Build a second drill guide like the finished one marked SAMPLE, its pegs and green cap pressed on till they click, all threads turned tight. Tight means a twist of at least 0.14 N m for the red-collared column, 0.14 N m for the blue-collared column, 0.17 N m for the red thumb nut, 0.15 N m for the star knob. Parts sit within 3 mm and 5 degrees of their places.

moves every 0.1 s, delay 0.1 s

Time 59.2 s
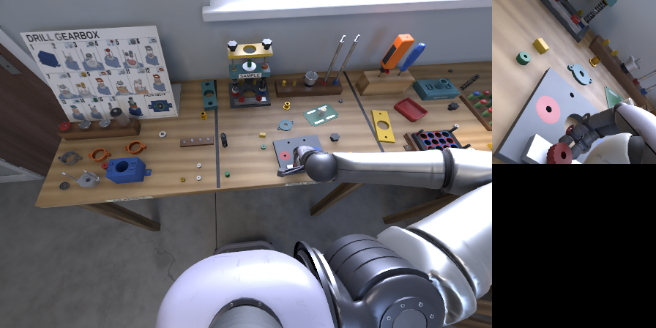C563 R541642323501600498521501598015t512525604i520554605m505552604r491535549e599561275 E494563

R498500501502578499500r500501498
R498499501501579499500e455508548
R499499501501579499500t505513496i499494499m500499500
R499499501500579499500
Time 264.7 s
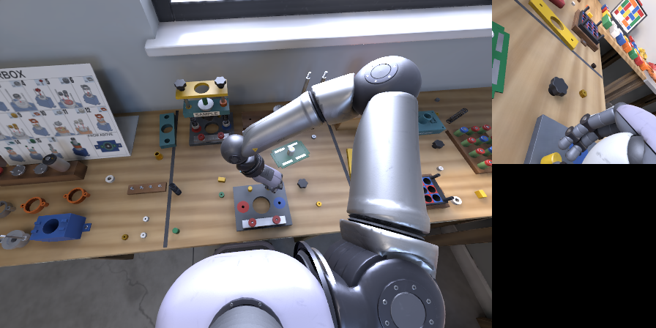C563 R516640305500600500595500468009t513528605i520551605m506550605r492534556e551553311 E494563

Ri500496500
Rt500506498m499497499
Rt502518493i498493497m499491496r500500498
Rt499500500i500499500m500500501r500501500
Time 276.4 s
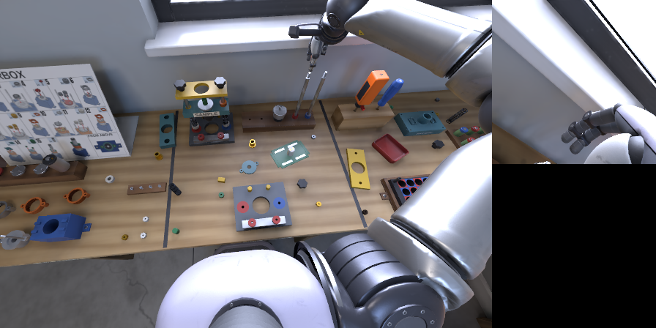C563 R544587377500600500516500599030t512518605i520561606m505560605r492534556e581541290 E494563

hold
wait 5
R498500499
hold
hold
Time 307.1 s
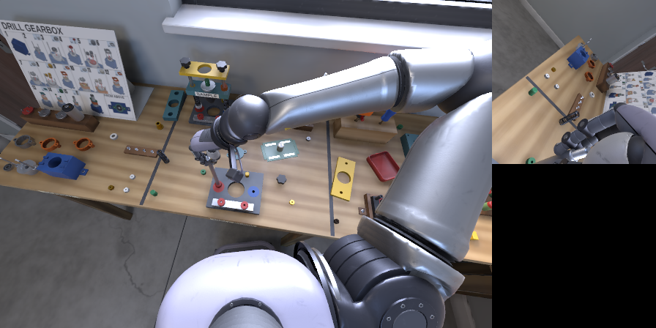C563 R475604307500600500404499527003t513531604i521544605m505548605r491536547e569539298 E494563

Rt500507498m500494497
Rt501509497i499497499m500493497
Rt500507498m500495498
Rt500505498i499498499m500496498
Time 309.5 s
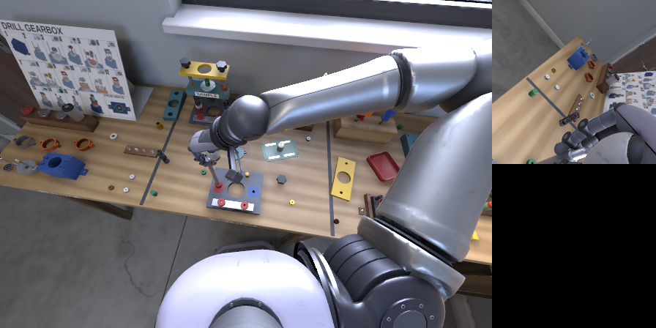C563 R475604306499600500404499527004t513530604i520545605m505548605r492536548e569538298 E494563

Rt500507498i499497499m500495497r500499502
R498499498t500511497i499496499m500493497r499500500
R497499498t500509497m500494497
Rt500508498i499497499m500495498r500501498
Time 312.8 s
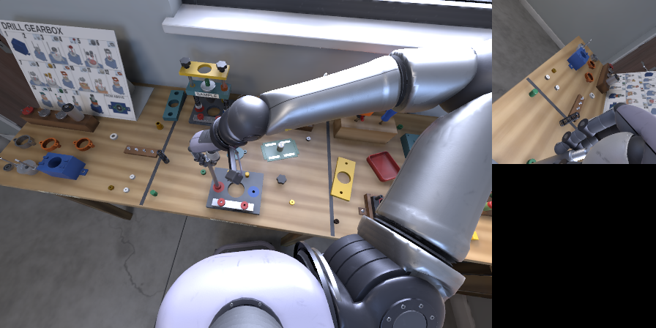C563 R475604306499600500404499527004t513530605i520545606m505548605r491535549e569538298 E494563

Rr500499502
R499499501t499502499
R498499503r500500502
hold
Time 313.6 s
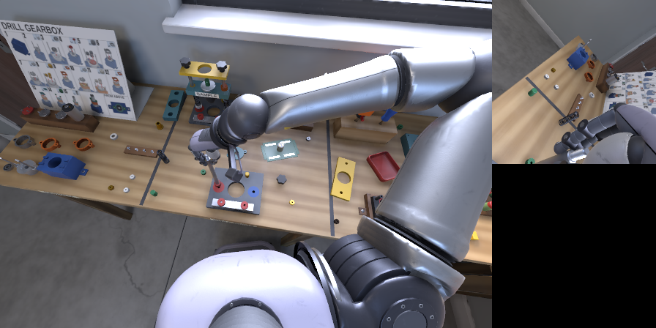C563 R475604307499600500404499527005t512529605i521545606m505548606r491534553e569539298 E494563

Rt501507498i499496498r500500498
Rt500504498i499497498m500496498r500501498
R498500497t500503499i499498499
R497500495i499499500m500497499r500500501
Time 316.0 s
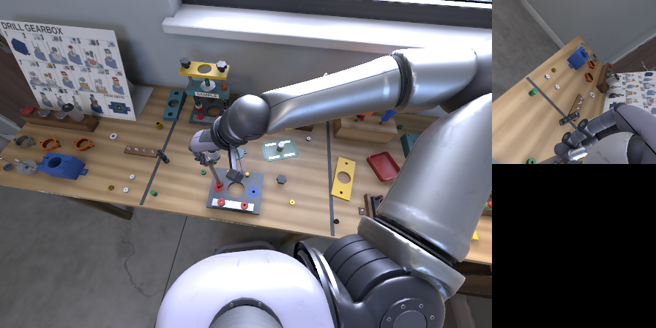C563 R475604306499600500404499527002t513531604i520545605m505548605r491535549e569539298 E494563

R500502500t500505498i499498499
R499502499t500504499i499499500m500496499r500500501
Rt500503499r500499502
R499502499t500504499r500499503
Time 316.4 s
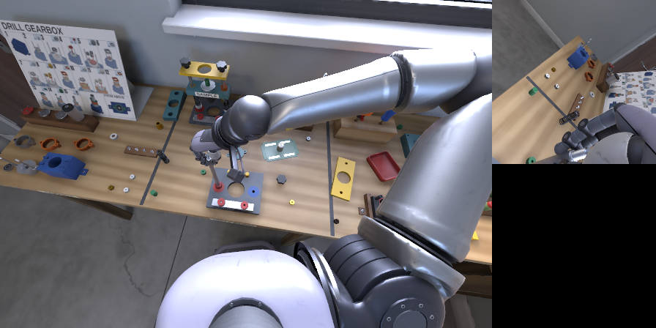C563 R475604307499600501404499527004t513530604i520545606m505548606r491536547e570539298 E494563

Rm500497498
Rt500503499r500499502
hold
Rm500498499r500499502
Rt500506498m500497499r500500501
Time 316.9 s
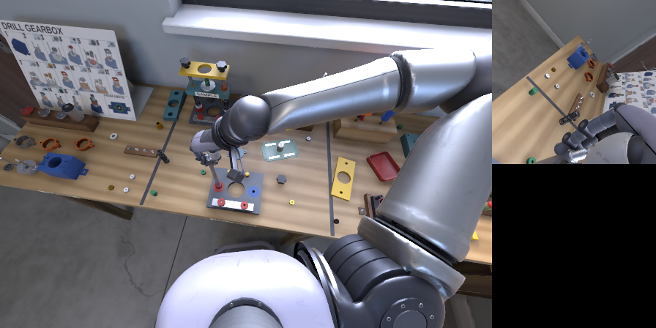C563 R475604307499600501404499527005t512529605i520545606m505548605r491534551e570539298 E494563

R499501498t501510497i499496498m500495498r500501499
R498500497t501511497i499495498m500494498r500500498
Rt501513496m500493497r500500498
Rt501515495i498494498m500492497r500500498
R499499499t501513496i498494498m500493497r500501498
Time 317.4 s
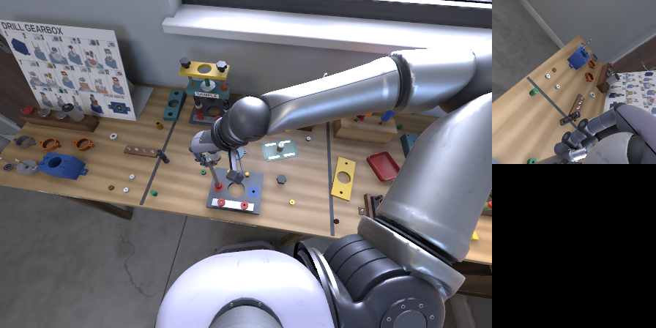C563 R475604306499600500404499527003t513530604i520545606m505548605r491534550e569539298 E494563

Rt500510497i499495498m500494497r500501498
R499498500t500507498i499496499m500495498
Rt500505498i499498499m499496498
Rt500504498r500500501
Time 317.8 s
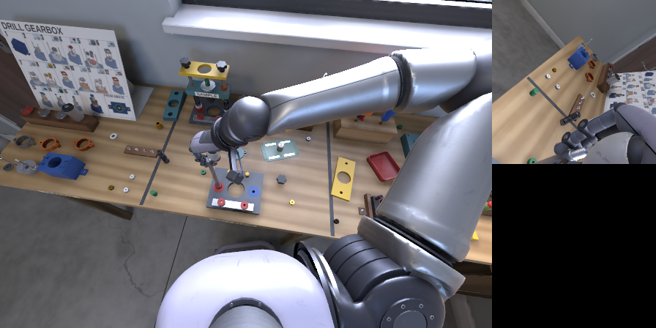C563 R475604306500600500404499527004t513530605i521545606m506548606r491535548e569539298 E494563

R499498499t500504499m500497499r500500502
Rt500504499i500499500
Rt500508498i500497499m500495498r500499502
Rt501514496i499494498m499493497r500499500
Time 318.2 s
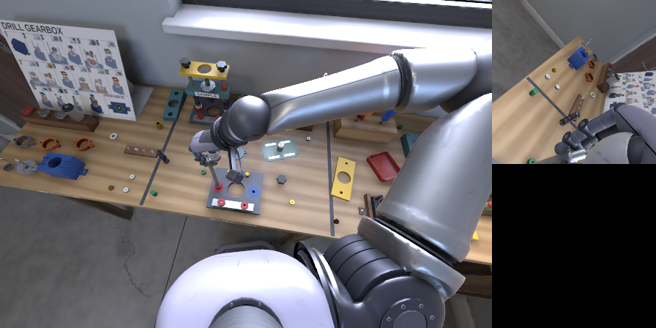C563 R475604306500600500404499527005t512529605i520546606m505548606r491535550e569538298 E494563

Rt501511497i499495498r500500499
Rt500508498i499497499m500495498r500501498
Rt500505498m501496498
Rt500504498i499498499
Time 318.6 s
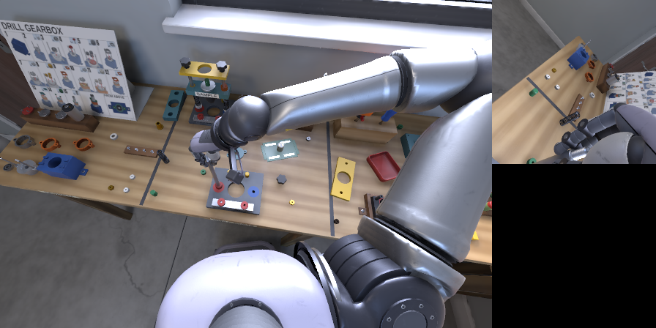C563 R475604306499600500404499527003t513530605i521545606m505548606r491535549e569538298 E494563

Ri499499499m500497498r500500501
Rt500503499i499499500r500499502
Rt500505499m500496498r500499503
Rt501510497i499496498m500494497
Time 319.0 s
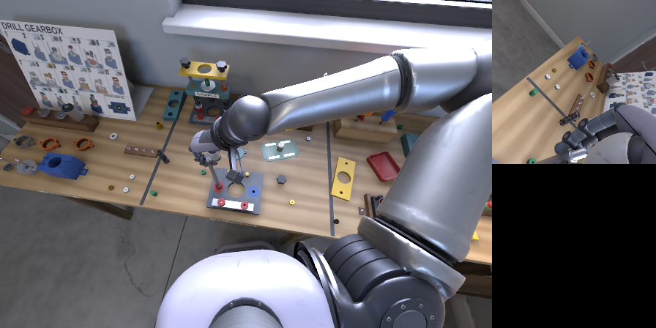C563 R475604306499600500404499527005t513529604i520545606m505548605r491535550e569538298 E494563

Rt501516495i498493497m500492496r500500499
Rt501514495
Ri499495498
Rt501511496m499493497r500501498
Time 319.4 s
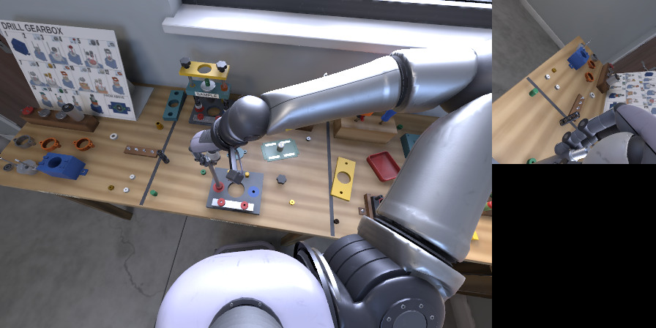C563 R475604306499600500404499527003t513531604i520545605m506548605r491535550e569538298 E494563

Rt501510497i499496499
Rt500509497m499494497r500501498
Rm500493497
Rt500507498i499497499m500495498
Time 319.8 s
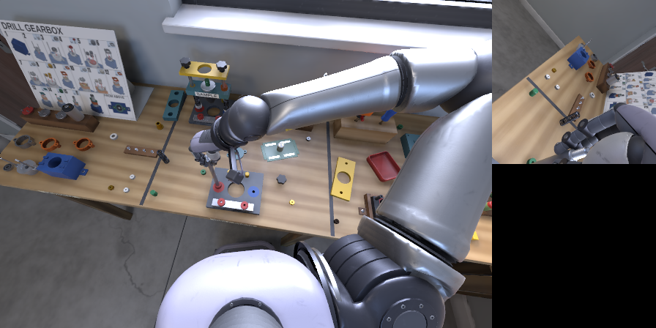C563 R475604306499600500404499527003t513531604i521545606m505548605r491536548e569538298 E494563

Rt500505498i499498499m500496498
Rt500504499r500499502
Rt500503499i499499499m500497498r500499503
R499499500t500505498i499498499m500496498
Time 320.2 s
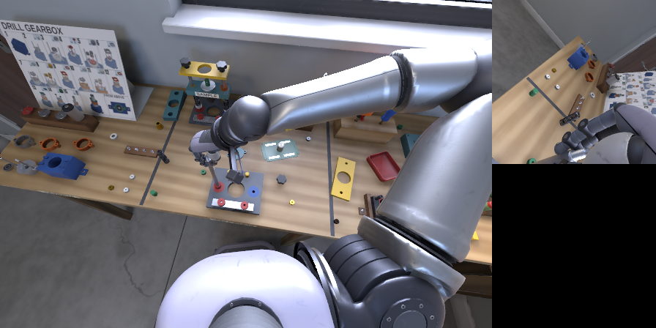C563 R475604306499600500404499527004t513530605i520545606m505548605r491535548e569538298 E494563

Rt500510497i499496499m500494498r500500501
R498499500t501515495i499493498m500492496r500500499
R498500500t501517494i498492497m500490496r500501498
Rt501515494i498493497
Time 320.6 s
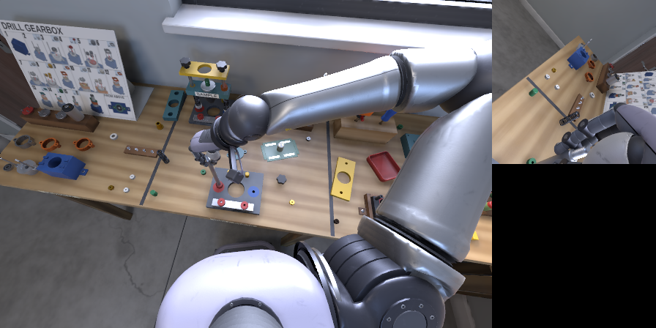C563 R475604306499600500404499527003t513531604i521545606m505548605r491535549e569538298 E494563

Rt500511496i498495498m499493496r500501498
R499500500t500508497i499497499m499494497
Rt500506498i499498499m499495497
R499501500m500495498r500500501
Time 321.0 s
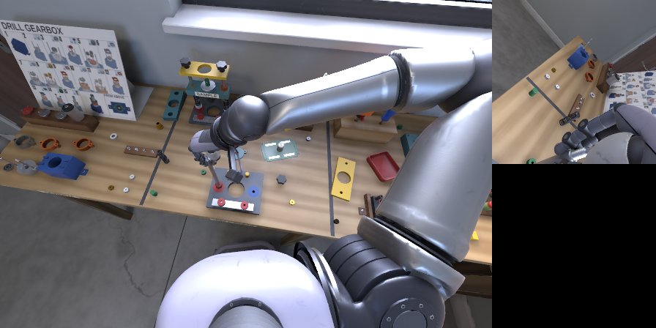C563 R475604306499600500404499527003t513530604i520545606m505548605r491536547e569539298 E494563

Rt500508498i499497499m500494498
R499501499t501512496i499495498m500493496
R499502499t501514495i499494498m500491496r500500499
Rt501513496m500492496
Rt501511496i499496499m500493497
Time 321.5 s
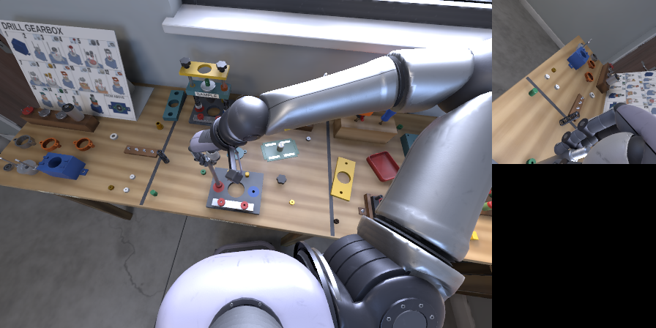C563 R475604306499600501404499527003t513531604i521544605m505548605r491536548e569539298 E494563

hold
R500502500t500509497i499497499m499494497
Rt500507498i499498499m499495498
Rt500506498r500500501
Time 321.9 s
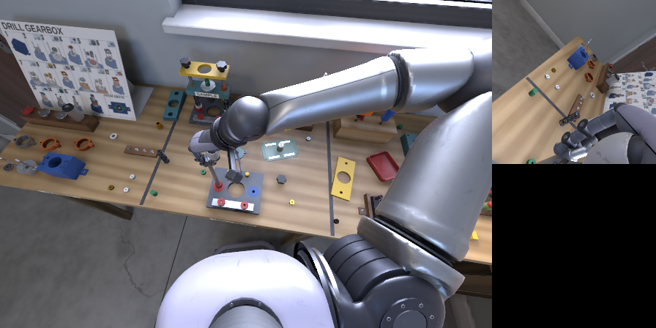C563 R475604306499600501404499527003t513531604i521544606m505548605r491536547e569539298 E494563

hold
Rt500508497i499497499m500494497
Rt500513496i498495498m500492496
R499501499t501516495i498493498m500491496
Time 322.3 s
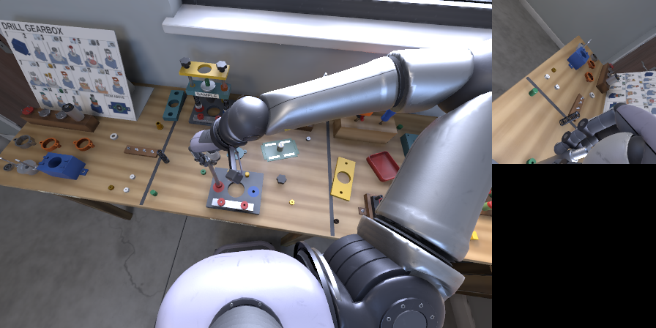C563 R475604306499600501404499527003t513530604i521545605m504547605r491536548e569539298 E494563

R498500499t501516494r500500499
hold
R499499499t500511496i498495498m500492496
Rt499508497i499497498m500494497
Rt499506499i499498499m500495498
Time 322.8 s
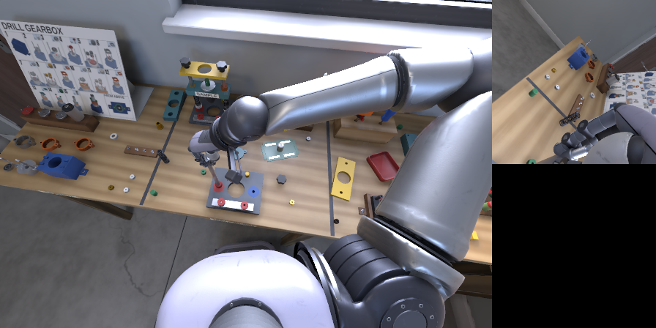C563 R475604306499600501404499527002t513531604i521544606m505548605r491536547e569539298 E494563

R499499500t499504499i499499499m500496498r500500501
Rt499505499
Rt499504498r500499502
Rt499503499i500498500r500499502
Rm501497499r500499503
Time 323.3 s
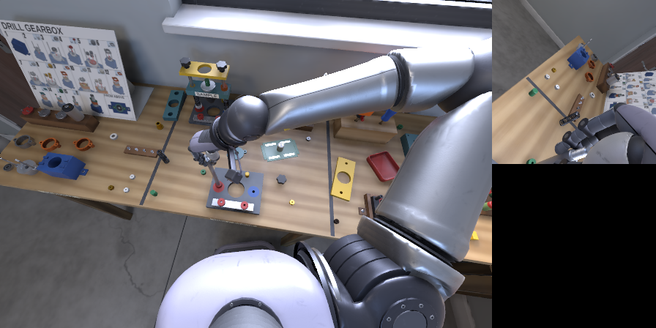C563 R475604306500600500404499527004t512530605i520545605m505548605r491536548e569538298 E494563

Rt500507498i499497499m500495498
Rt500510497i499496499m500494498r501500500
Rt500508498i499498499m500495498r500501498
Rt500505498m500496498
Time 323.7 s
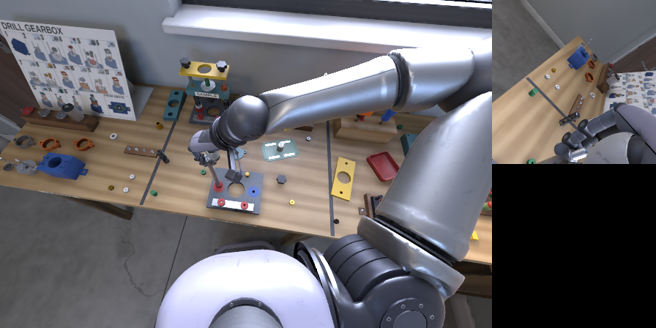C563 R475604306499600500404499527003t512530604i520545606m505548606r492535550e569538298 E494563

Rt500504499i499499499r499500500
Rt500503499m500497498r500499501
Rt500505499r500499502
Rt500509497i499497499m500494497r500500501
Rt501513496i499495499m500492497r500501499
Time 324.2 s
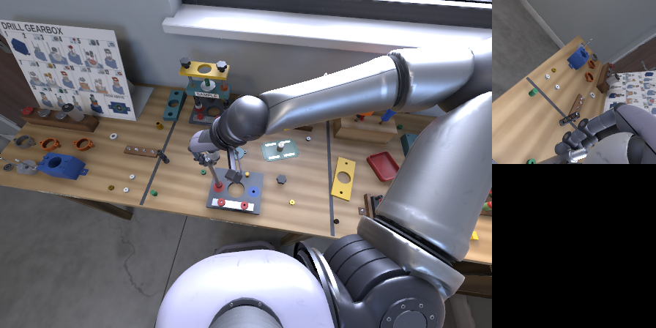C563 R475604306499600500404499527004t512530605i520545605m505548605r491535550e569538298 E494563

Ri499494498m500492496r500501498
hold
Rt500509497i499496498m499493497r500500498
Rt500507498i499498500m499495498
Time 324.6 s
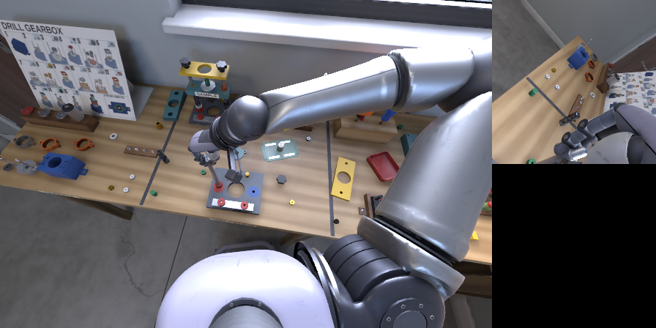C563 R475604306499600500404499527003t512530604i521544605m506548605r491536548e569538298 E494563

Rt500505498i499499500
Rt500504499m500496499r500500501
Rt500503499r500499502
Ri500499499m500497498r500499503
Rt500503499m500497498r500499503
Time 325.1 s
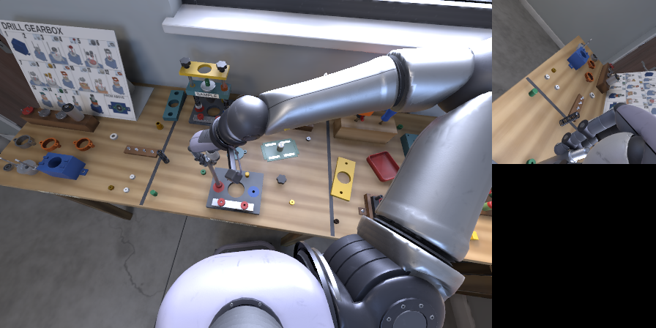C563 R475604306499600500404499527004t512529605i520545606m505548606r491535549e569538298 E494563

Rm500498499
Rt500504499m500497499r500500502
R499499499t501509497i499497499m500495498
R499498499t501513495i498495498m500492496r500500499
R499499499t501515495i498494498m500491496r500500498
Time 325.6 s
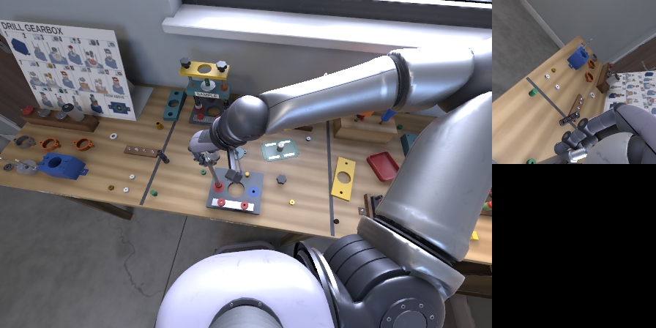C563 R475604306499600500404499527004t512530604i521545605m505548605r491535552e569538298 E494563

R499500499i498493498
R499501499t501516494i498492497m499490495r500501498
Rt501514495i498493497m499491496r500501498
R499501499t501510497i499496498m499493497
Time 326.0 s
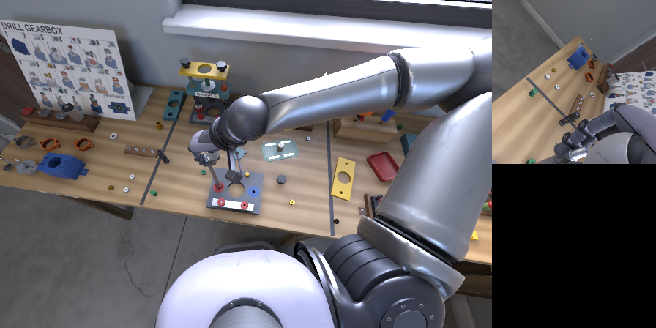C563 R475604306499600500404499527003t513531604i520544606m505548606r491535550e569538298 E494563

Rt501507498i499498499m500495498r500501498
Rt500506498
hold
Rt500506498r500499501
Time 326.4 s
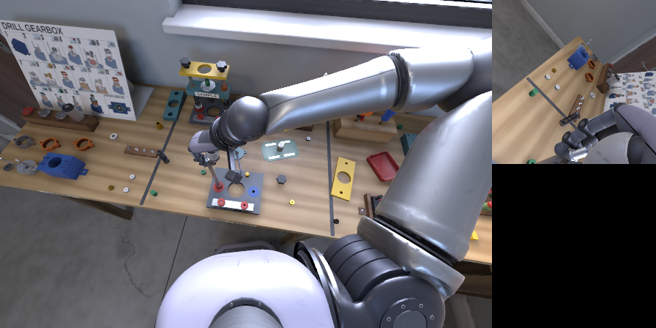C563 R475604306499600500404499527004t513530604i520545605m505548606r491536548e569538298 E494563

Rt500507498m500494497
Rt501510497i499496499m500493497
R499499499t501511496i499495498r500501499
R499498498
Rt500510497i499496499
R499500498
Rm499492496
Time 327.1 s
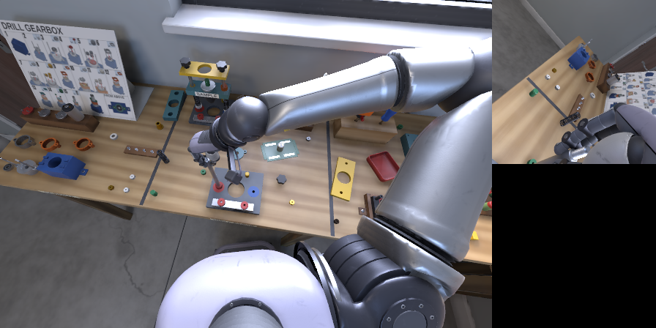C563 R475604306500600500404499527003t513531604i521545605m505548606r491536547e569538298 E494563

R499501499t500508498i499497499m499494497
Rt500506498i499498499m500495498
Rt500505498i499499499m500496498r500499501
Rt500504499r500499502
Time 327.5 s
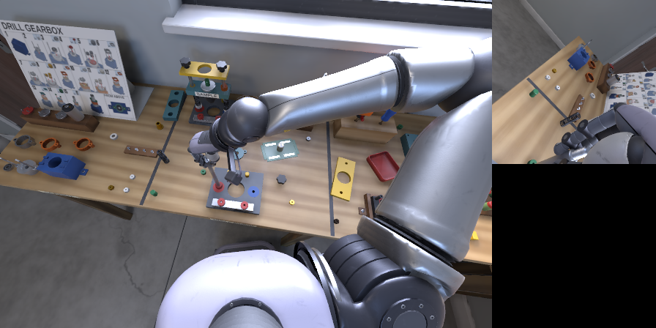C563 R474604306499600500404499527003t513530605i521545606m505548605r491536547e569538298 E494563

Rt500503499m500497498r500499503
Rt500507498i499497499m500495498
Rt501513496i499495499m500493497
Rt501518494i498493498m500491496r500500499
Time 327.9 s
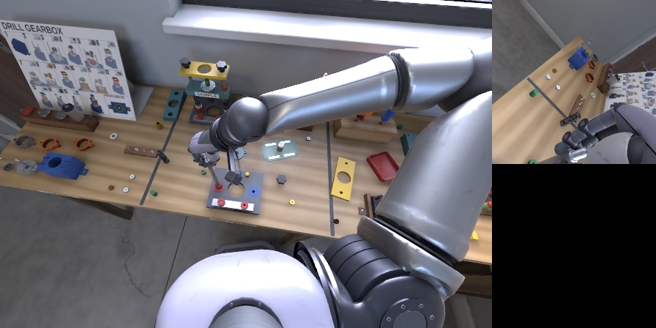C563 R474604306499600500404499527004t513530604i520545605m505548605r491535550e569538298 E494563

R499499499t501517494i498493497r500501498
R500498499t501512496i499494498m500492497
Rt500509497i499496498m499493497r500501498
R499500499t500506498i499497499m499494497
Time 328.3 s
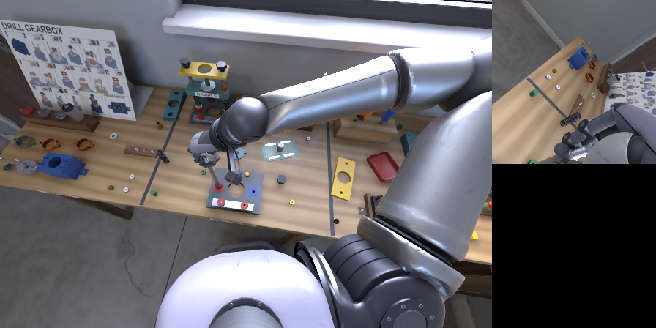C563 R475604305500600500404499527003t513531604i520545606m505548606r491536548e569538298 E494563

R499501499t500505498i499498499m500495497
Rt500504499i499499500m500496498r500499501
R499501500t500503499r500499502
R499501500t500506498i499498499m500495498r500499503
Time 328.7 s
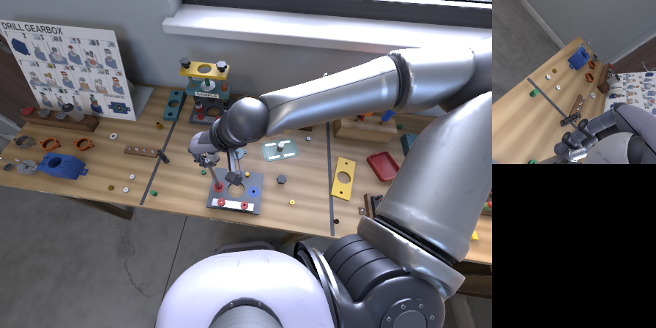C563 R475604305499600500404499527004t513530604i520545606m505548605r491536547e569538298 E494563

Rm500496498
Rt500505498
Rt500509498i499497499m500494498
Rt501514496i499494498m500492497r500500499
Rt501517494i498492497m500491496r500500498
R498500500t501515495i498493498
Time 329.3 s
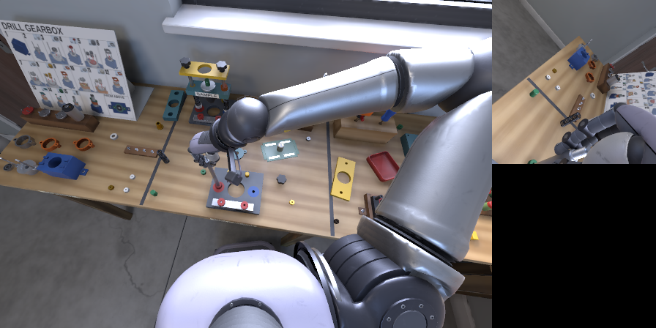C563 R475604305499600500404499527003t513531604i520545606m505548605r491535550e569538298 E494563

Rt500510496i499496498m500493496r500501498
R498499500t500508497i499497499m499494497
R498498500t499506498i499498499m499495498
Rt499505499i499499500
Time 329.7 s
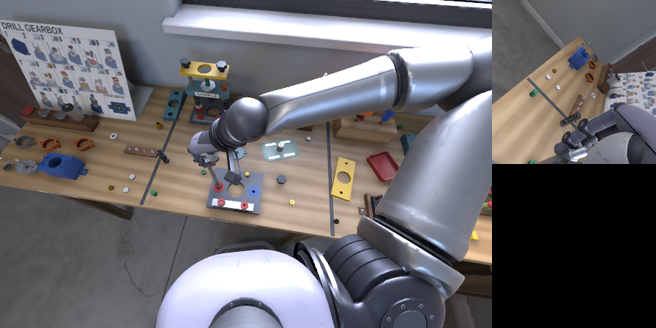C563 R474604306500600500404499527003t513530604i520545606m505548605r491536547e568538298 E494563

R499497500t500507498i499497499m500494498r500499501
Rm500495498
Rt500505498i500498499m500496498
Rr500500501
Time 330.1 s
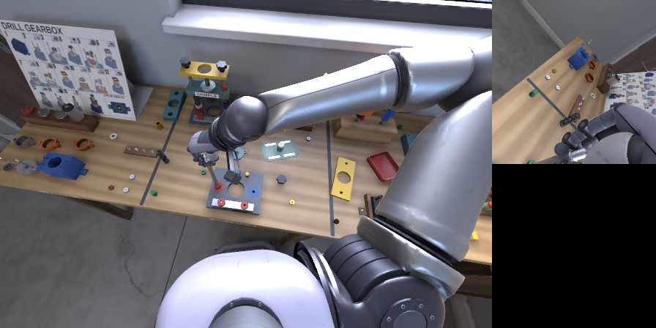C563 R474604306500600500404499527004t512530605i520545606m505548606r491535548e568538298 E494563

Rt500503499m501497499r500500502
Rt500505499m501496498
Rt500509497i499497499m500494497
Rt500512496i499496498m499493496r500500499
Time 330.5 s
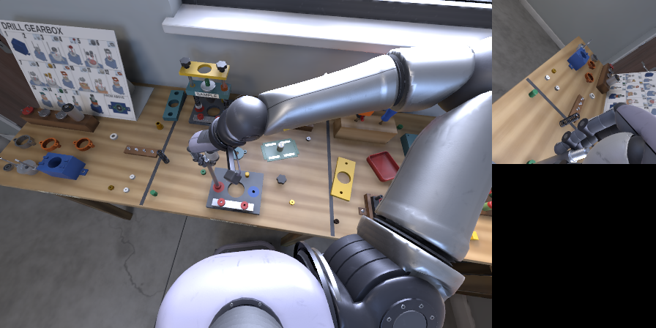C563 R474604306499600500404499527004t512529605i521545605m506548606r491535550e568538298 E494563

Rt500510497i499497499m499494497r500500498
Ri499497499
Rt501512496i498496499m500493497r500501498
Ri498495498
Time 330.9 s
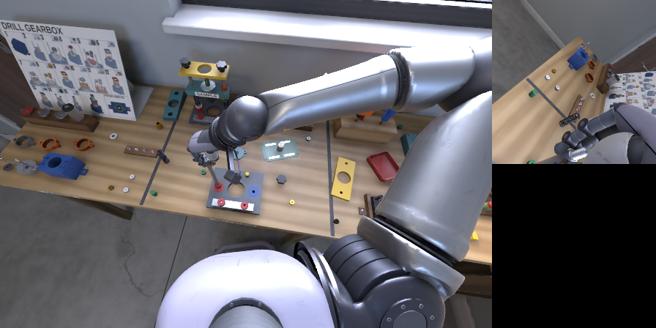C563 R474604306499600500404499527003t513530604i521545605m504548605r491535548e568538298 E494563

Rt500510496m500494497
Rt500508497i499496498
Rt500508498i499497499m500495498
Rt500511497i499496499m500493497
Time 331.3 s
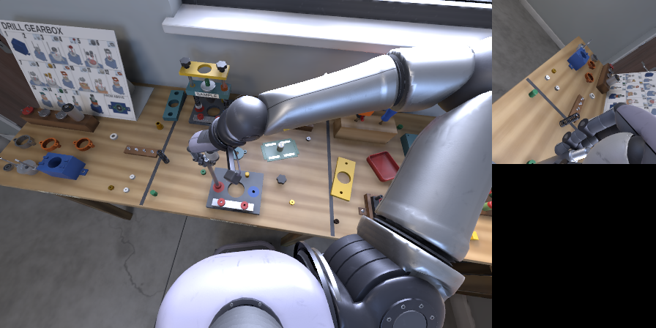C563 R474604306499600500404499527003t512530604i520545605m505547605r491536547e568538298 E494563

Rt501516494i499493498m500491496
Rt501513495i499494498m500492496
Rt500510496i499496498m500493496
Rt500507498i499498499m500495497
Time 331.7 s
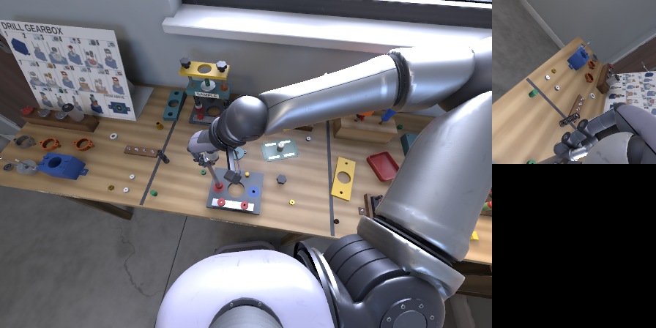C563 R474604306499600500404499527002t513531604i521544606m505548606r491536547e568538298 E494563

Rt499505499i499499500m500496498
Rt500507498i499498499m500494497r500500501
Rt500508498i499497499
Rt500507498m500495498
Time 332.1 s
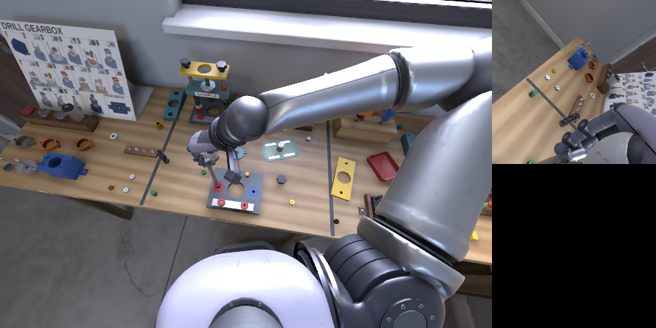C563 R474604306499600500404499527004t512530605i520545606m505548605r491536548e568538298 E494563

Rt500505498i500498499m500496498
Rt500504499i500499500m500496499r500499501
Rt500503499m500497499r500499502
Rt500506498i499498499m500495498r500499502
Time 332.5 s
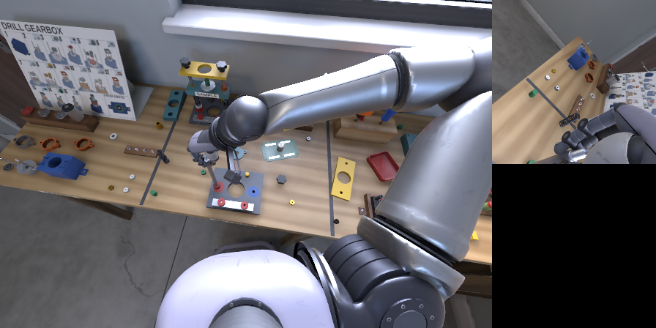C563 R474604306499600500404499527004t512530605i521545606m505548606r491536549e568538298 E494563

Rt500505498i499498499m500496498
Rt500504499
Ri499499500r500500501
Rt500509497i499497499m500494497
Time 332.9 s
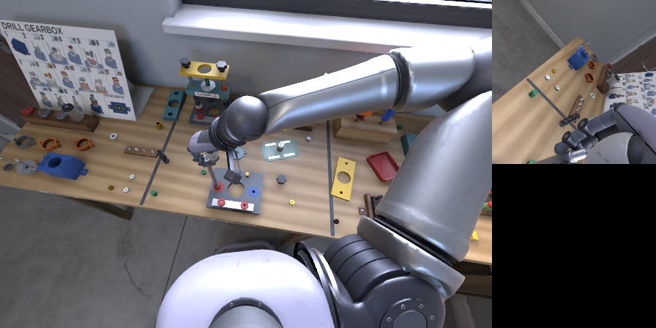C563 R474604306499600500404499527004t512529605i521545605m505548606r491535550e568538298 E494563

R499500499t500512496i499495498m500493496r500500499
R499501499t500510497i499496499m500494497r500500498
Rt500509497i499497499
R499502499r500501498
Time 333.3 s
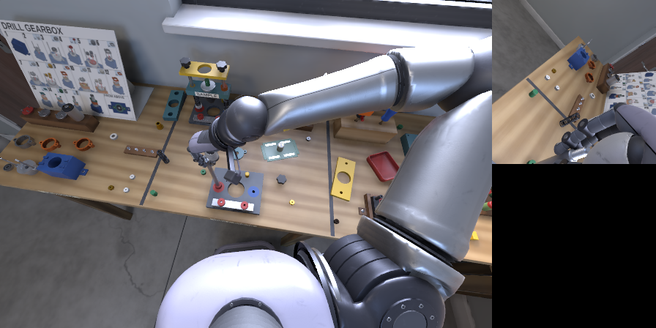C563 R474604306499600500404499527003t512530604i521545606m505548605r491535549e568538298 E494563

Rt500507498m500495498
Ri499498499
Rt500506498
R499501500
Rt500507498
Rt501510497i499497499m499493497
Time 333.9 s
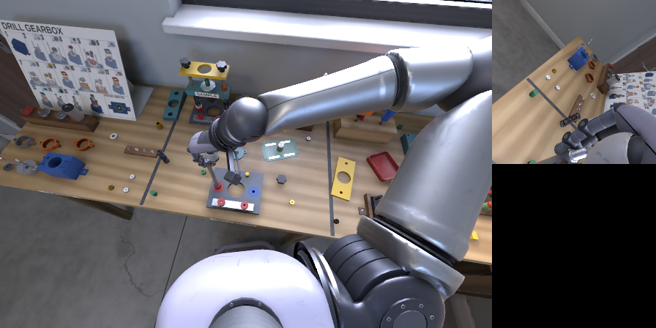C563 R474604306499600500404499527004t512530604i520545605m506548605r491536548e568538298 E494563

Rt501513495i499495498m499492496
hold
R502501499r500500499
R505501498t501515495i498494498m500490495
